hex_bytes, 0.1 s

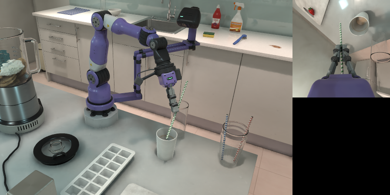R 101 431 698, 27 89 -35, -18 41 89, 5. Camera 649, 1 49 87, 100 -2 0

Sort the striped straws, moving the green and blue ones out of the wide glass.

72189C74077676D8BBFFF
